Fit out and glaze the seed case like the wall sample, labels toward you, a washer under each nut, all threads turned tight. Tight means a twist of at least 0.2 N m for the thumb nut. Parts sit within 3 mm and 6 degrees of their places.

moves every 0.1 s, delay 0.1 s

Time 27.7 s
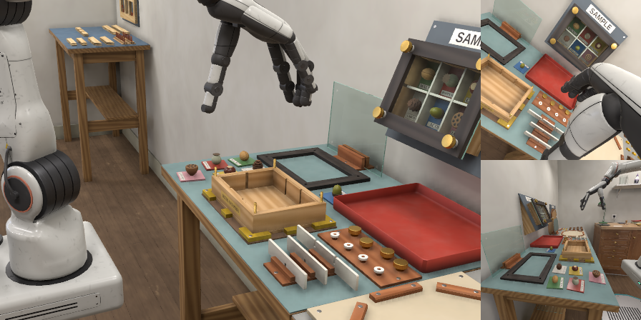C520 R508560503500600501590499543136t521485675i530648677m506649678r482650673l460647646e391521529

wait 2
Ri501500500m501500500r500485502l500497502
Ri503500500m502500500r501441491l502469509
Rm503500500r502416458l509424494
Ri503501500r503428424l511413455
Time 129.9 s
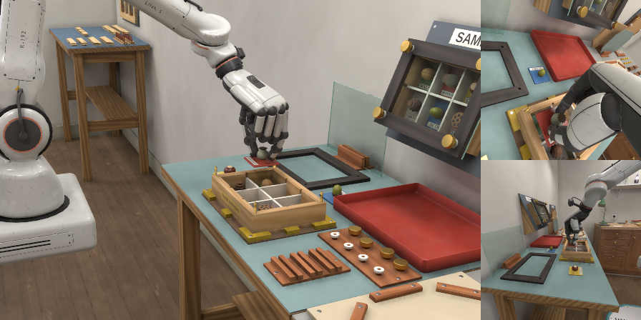C520 R517609578500600501587501450010t522545676i522589678m509564589r486561579l469560572e402499552

R521503462
R515507471500499498500
R509512482
R504515493
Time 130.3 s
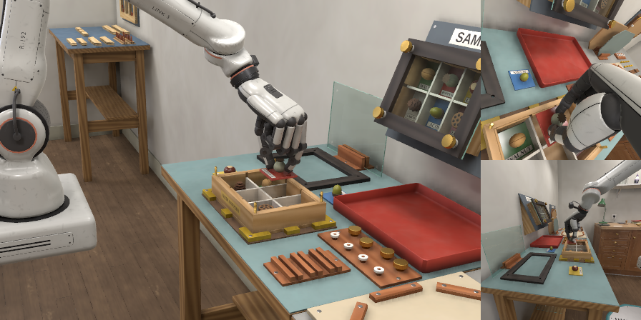C520 R526612563500600501588500453010t522545676i522589678m509564589r486561579l469560572e405500550

R501512499499500499500
R499506500
hold
hold
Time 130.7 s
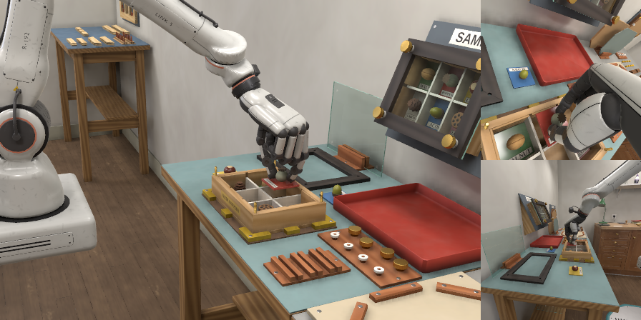C520 R526616562501600500588500453010t522545676i522589678m509564589r486561579l469560572e408500551

hold
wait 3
R499500501
hold
hold
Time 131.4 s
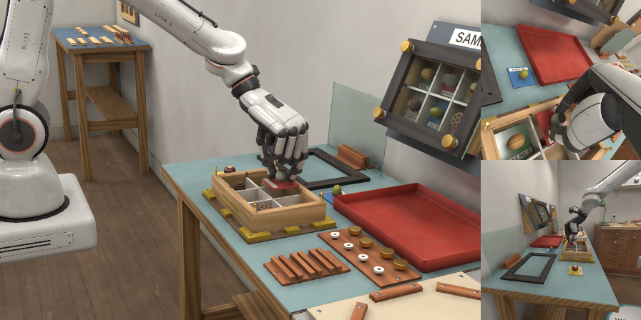C520 R526616563501600500588499453010t522545676i522589678m509564589r486561579l469560572e408500551

R500499499
hold
R499503499
R498507499
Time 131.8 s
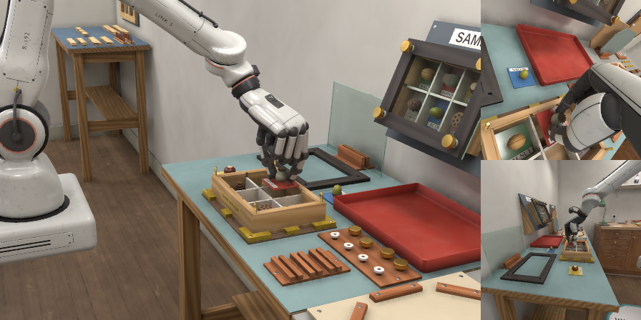C520 R526616563501600500588499453010t522545676i522589678m509564589r486561579l469560572e408501551

R499508500
R501505500
R501505500
R500507500500500499500
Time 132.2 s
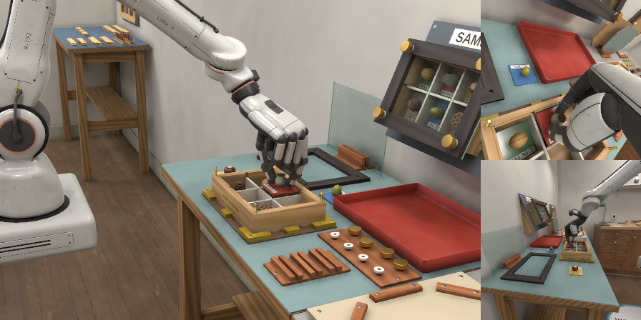C520 R526619563501600500588499453010t522545676i522589678m509564589r486561579l469560572e409501551

R498508499500500497500
R497508499501500495500
R497507499502500494500
R497508499503500495500
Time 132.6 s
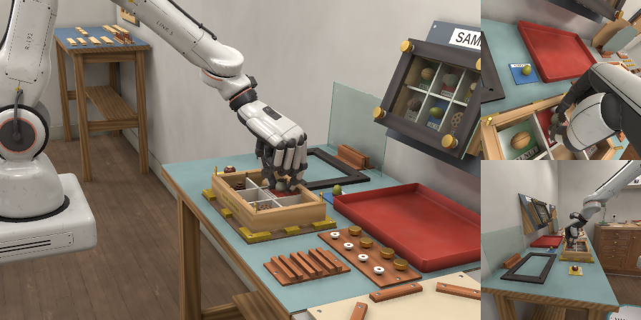C520 R526623563505600501588496453010t522545676i522589678m509564589r486561579l469560572e410501551

R498509499502500496500
R498508499
R499504499
hold
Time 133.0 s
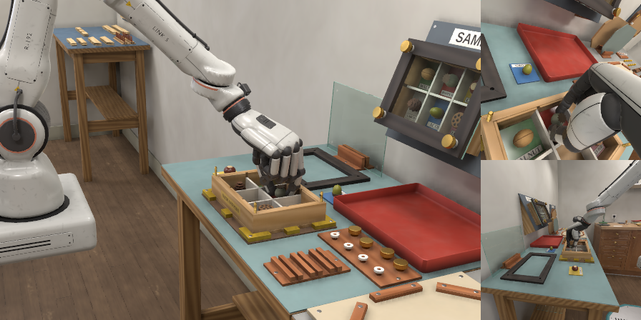C520 R526626562511599503588492452010t522545676i522589678m509564589r486561579l469560572e410501551

R500500500
hold
hold
Rt501506498i500494498
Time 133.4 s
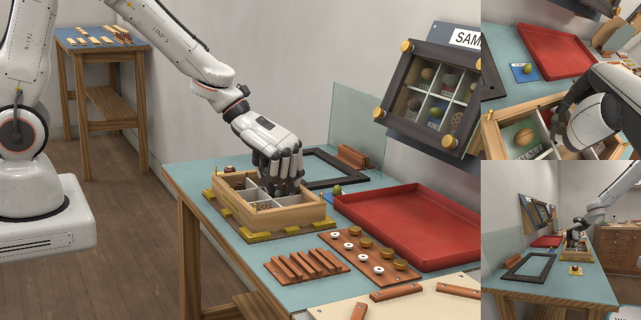C520 R526627562511599503588492452010t522545676i522589678m509564589r486561579l469560572e410501551

Rt500502499i500498499
Rt500499500i500501500
Rt500499500i500502500
Rt500498500i500503500
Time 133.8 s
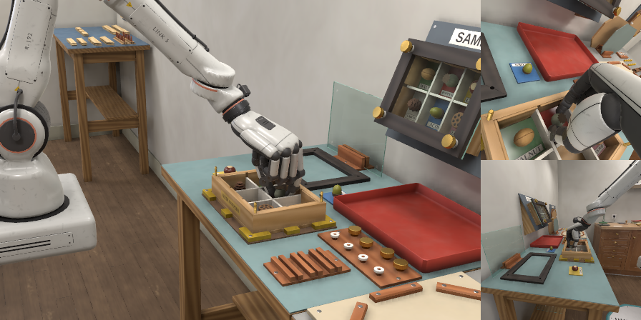C520 R526627562511599503588492452011t522544676i522589678m509564589r486561579l469560572e410501551

Rt500497500i500503500
Rt500496500i500505500
R500500500i500505501
Rt501495501i500506501
Ri500506501
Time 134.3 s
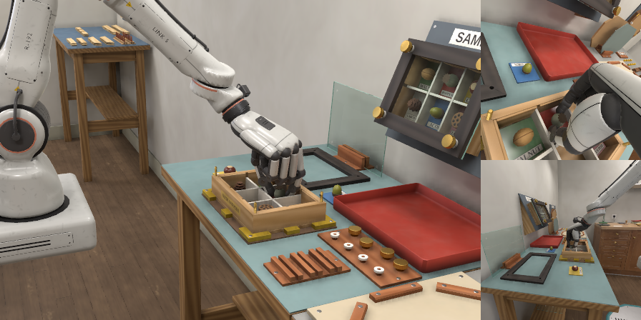C520 R526627562511599503588492452012t521544676i522590677m509564589r486561579l469560572e410501551

R500499500t501495501i500506501
R500491501t501494501i500507501
R500480501t501494501i500507501
R498466504
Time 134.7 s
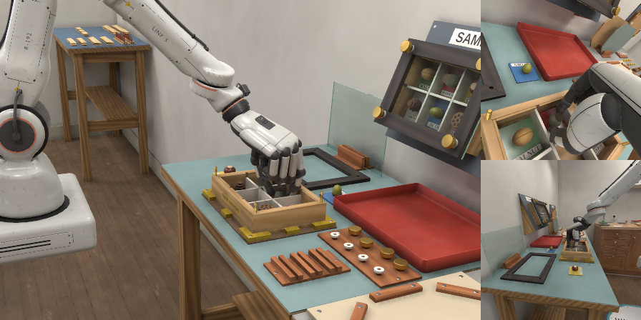C520 R526626562511599503588492452017t521541676i522594678m509564589r486561579l469560572e409501551

R494460509500499501500i499498500m500499502r500499502l500499502
R486469523500498502500t499501500i499496500m500499508r500500505l500500504
R477484537499497503500t499502500m500499508r500499506l500498505
R472494545499496503500m500499505r500495506l501497508
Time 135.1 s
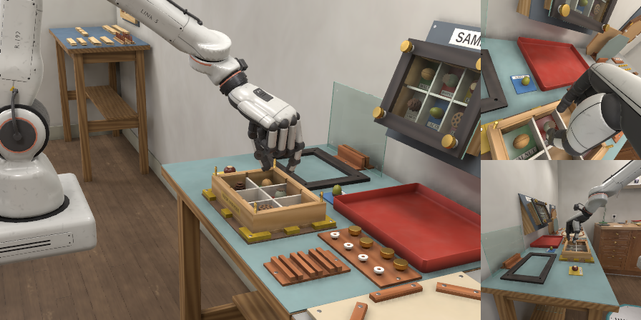C520 R523611567510599504588493453021t522537677i521595678m509563592r486560582l469559574e400499549

R472499546499496503500m500497506r500496506l501498505
R472501547499496504500m500498506r500498506l500500504
R472500547500496504500m500498505r500501505l501500502
R471500546500496504500m500500503r500500503l501500502
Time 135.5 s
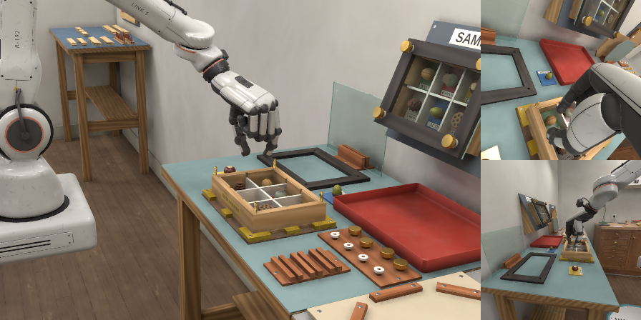C520 R511610587507600501591495458017t521539677i522594678m509560600r486556590l469557581e396499550

R472502544500496504500m500501503r500500502
R477508538500497504500l500499501
R482515529500497503500l500499501
R489524516m499501502
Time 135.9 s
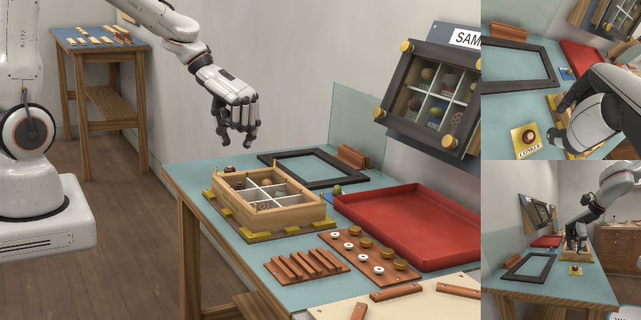C520 R499611606502600500593498463017t521539677i522594678m509561604r486557593l470557583e397499553

R495528506501499502500l501499501
R498526500
R500518499
R500509499
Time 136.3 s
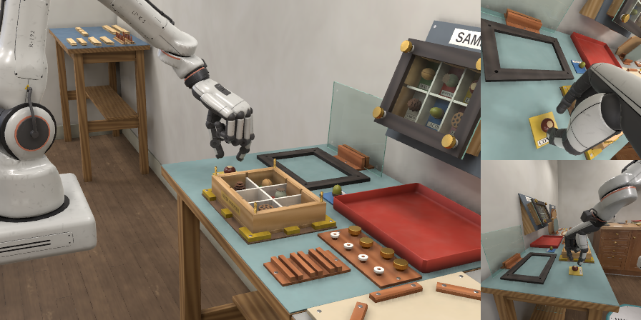C520 R496622611500600500593500464017t521539677i522594678m509561606r486557593l470555585e402500559

hold
hold
hold
R499500499
R499504499t500496500i501504500
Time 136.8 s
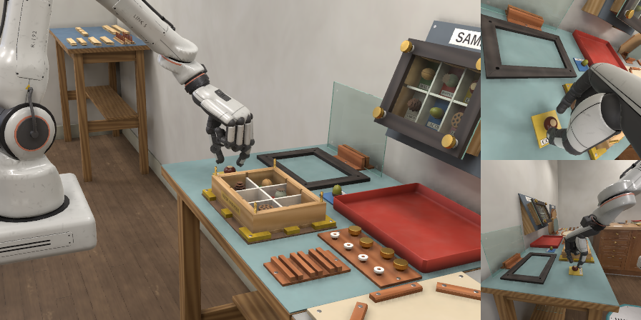C520 R497625611500600501594500465017t521539677i522594678m509561606r486557593l470555585e403501559

R499511499
R500516499m499500500
R500516499
R500511499
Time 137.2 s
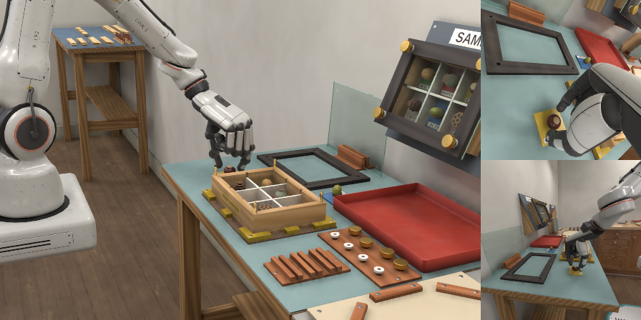C520 R496629611500600500593500465023t521536677i523597678m508562606r486557593l470555585e405501561

R499504499
Ri499501500
hold
hold
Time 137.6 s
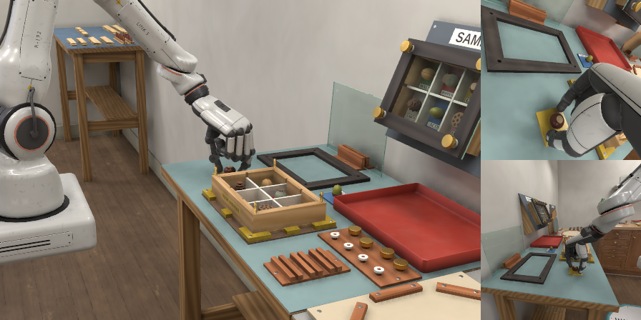C520 R497631611500600501594500465023t521536677i522597678m508562606r486557593l470555585e406502562

Rt500507500i499495500
Rt500512500i500490500
Rt500513500i500489500m501500500
Rt501501499i500497499
Rt501503498i500498498m501501498r500500499l500501499
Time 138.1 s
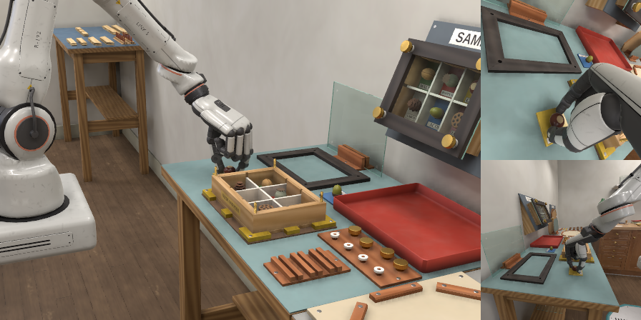C520 R496631611500600501594500465013t521542678i522591679m508561605r486557593l470555585e406502562

Rt501507497i501494497m500499495r500500496l501500496
Rt501509498i501493498m500499495l501501496
Rm500500495r500500496l501501496
Rm500500495r500500496l501501496
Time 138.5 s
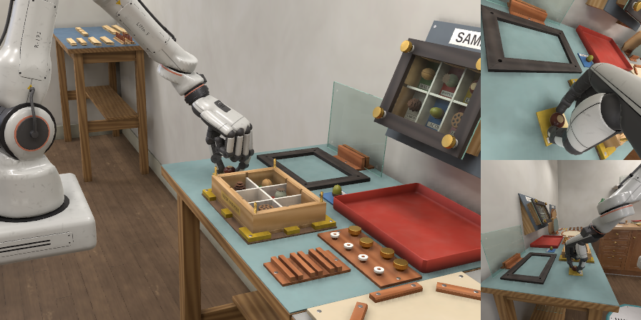C520 R496631611500600501594500465012t521542676i522591677m509561601r486557590l470556581e406502562

Ri500493499r500500496
Rm500500496r500501496l500501497
R500498498m500500496r499501496l500500497
R499489498t501510498i501493498m500500496r499501496l500501497
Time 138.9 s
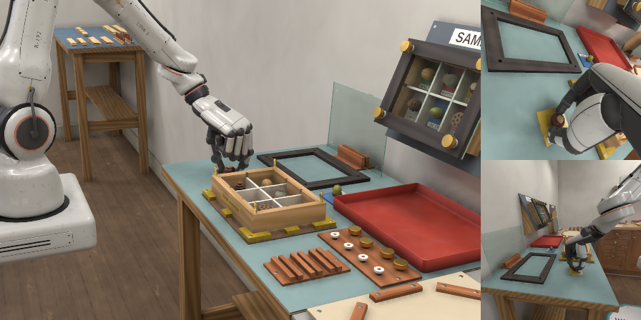C520 R496631611500600501594500465012t521542676i522590677m509561596r487557585l470557577e406502562

R500474499i501492498m500500496r499501496l500501497
R500459500
R504457492m500501497r500502498l500501498
R511464478
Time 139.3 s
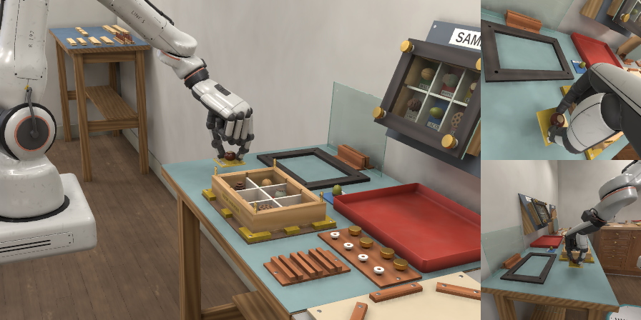C520 R497619611500600501594500465012t521543676i522591678m509561591r486558581l469558573e401500558

R520475466500501500500i501491498m500502498r500502499l500501499
R524489458
R525498454t500509498r499502499
R526500452
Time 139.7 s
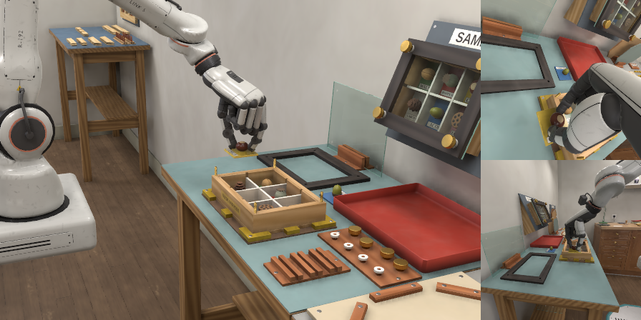C520 R505610595500600501593501464013t521543676i522591678m509563589r486560580l469559572e397499551

R527499453500501499500
R526499453
R526500452499501499500
R526500453
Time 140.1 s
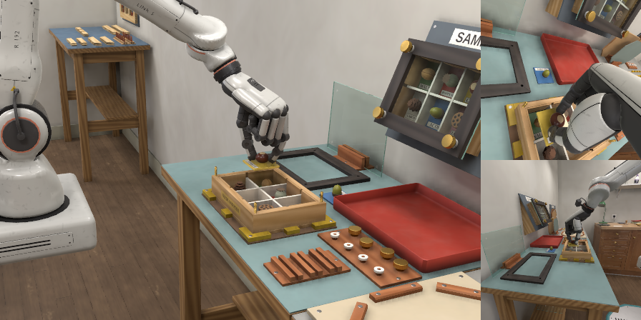C520 R517610575500600502593501464013t521543676i522591678m509564589r485561579l469560572e398499549

R527500453499502499500
R527500453
R523502458
R519505465
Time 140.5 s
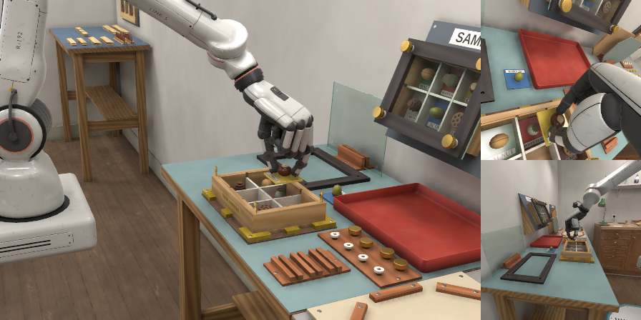C520 R529610554499600501593501462013t521543676i522591678m509564589r485561579l469560572e404500548

R512509478
R505514490
R500513498
hold
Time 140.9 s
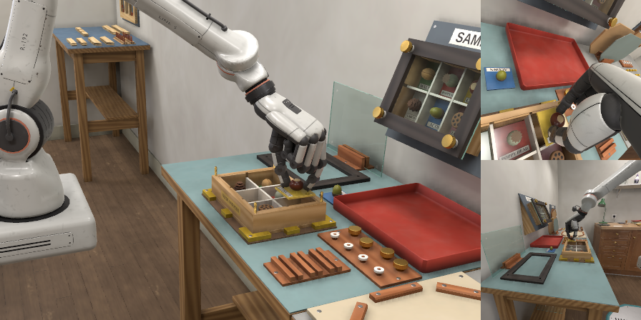C520 R533615546500600501593501462013t521543676i522591678m509564589r485561579l469560572e410501547

hold
hold
R498504501500501499500
R497508502500501498500
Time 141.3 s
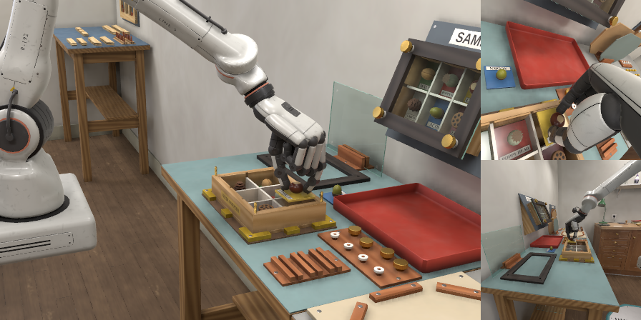C520 R533616546501600501592500462013t521543676i522591678m509564589r485561579l469560572e411501547

R499508501
R501505500
R501506499
R500507499500500499500
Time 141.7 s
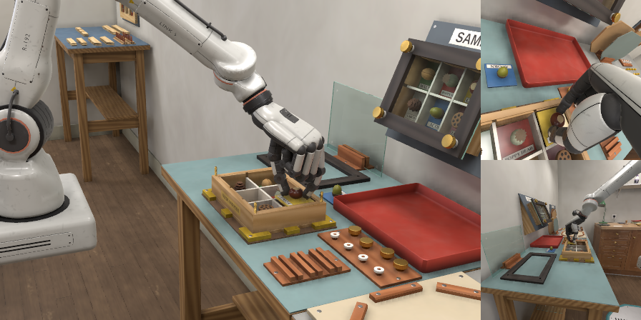C520 R533620547502600501592498461013t521543676i522591678m509564589r485561579l469560572e412501547

R499507499500500497500
R498506499501500494500
R497506498501501492500
R495507499501500492500
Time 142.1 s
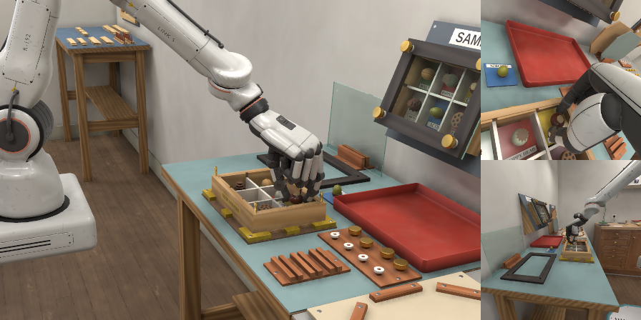C520 R533623546508600501592493461013t521543676i522591678m509564589r485561579l469560572e413502547

R496508500501500494500
R497509500501500496500
R499506500
hold
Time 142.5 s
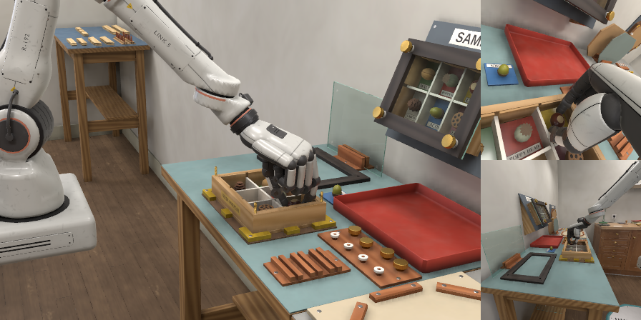C520 R532627546516599502591486461013t520543676i521590678m509564589r485561579l469560572e412501547

hold
Rt501507498i501494498
Rt500502500i500498500
Rt500499500i500501500
Rt500498500i500501500
Rt500497500i500502500
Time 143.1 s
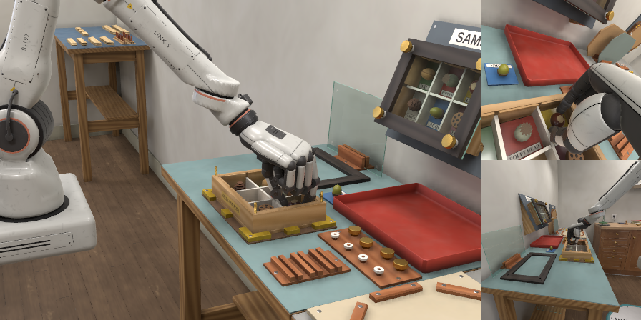C520 R532627546516599503591486461013t520543677i521591678m509564589r485561579l469560572e412501547

Rt500496500i500503500
R500501500500500500500t500496500i500504500
Rt500495500i500505500
hold
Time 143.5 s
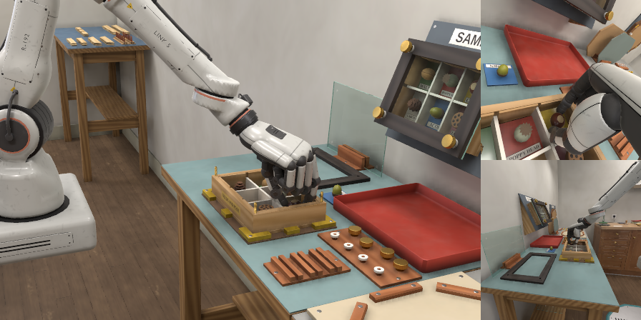C520 R533627546517599503591486461014t521542676i521591677m509564589r485561579l469560572e412501547

Rt500494501i500506501
R499501501t499493501r501500500l499500500
Ri500507501
R500499501t499492502
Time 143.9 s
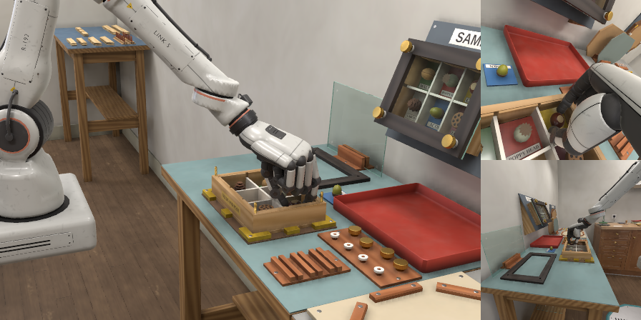C520 R532626546517599502591486461015t521542676i521593677m509564589r486561579l468560572e412501547

R500492501t499491502
R500481501t499490502i500506501r499500500l501500500
R501468501500502500500
R502460502501504500500
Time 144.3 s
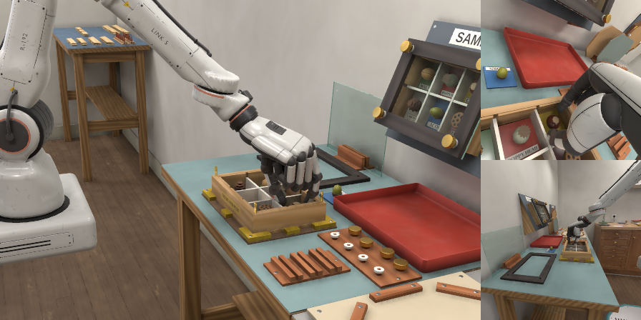C520 R533623546516599502591486461023t520536677i521597678m509564589r486561579l468560572e409501547

R504469507502509501500t501503499i500497500m500499507r500497504l501498505
R507485511502514502500t502505499i500496500m500497510r500497509l501499505
R509496513502517502500m500497511r500497509l501498505
R510498513502518502500m500500507r500499503l502497505
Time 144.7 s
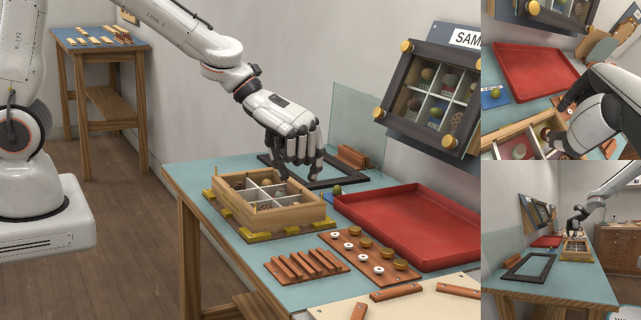C520 R534610549516599503585488448023t520535677i522597678m509562595r486558584l468558576e405500548

R510499512503518501500m499502505r500500503l501497505
R509500512503518501500m499502505r500500503l501499506
R509500512502518502500m500500503r500501505l500500503
R509499512502518502500m500500503r500500503l501500502
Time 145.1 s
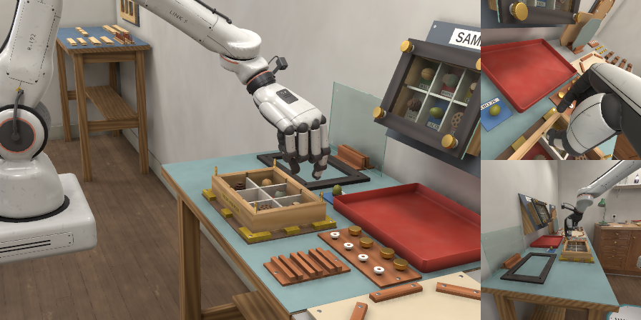C520 R539610555515599503567492426020t521537677i522596678m509562603r486557590l470555582e415502552

R509500512503518501500r500500502
R509500512503518501500
R509500512502518502500r500500501l500500501
R509499513502517502500
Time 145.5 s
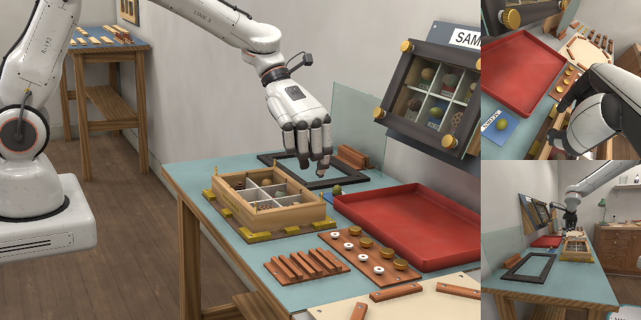C520 R543610560514599503544497410020t521537677i522596678m509562605r486557593l470555584e425507557

R509499512503518501500
R509499511503518501500
R509500511503517501500
R509500512503517501500
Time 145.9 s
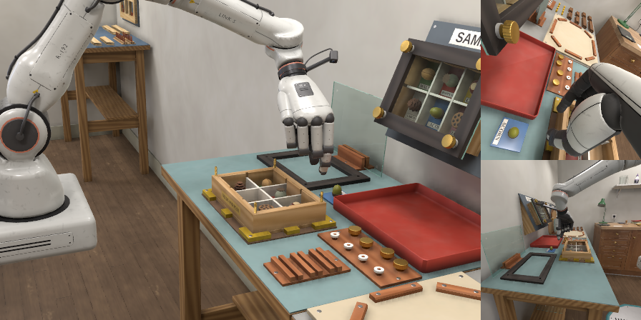C520 R547610566512599503517501401020t521537677i522596678m509562605r486557594l470555585e436514562

R509500511503518502500
R509500511503517502500
R511506510502514502500
R513513510501511501500
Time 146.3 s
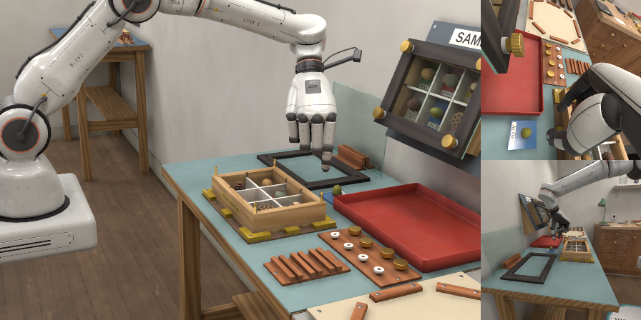C520 R551610571511599505489506401020t521537677i522596678m509562605r486557594l470555585e448524567

R514521508501507501500
R514524506500502501500
R512522504500500501500
R509517503
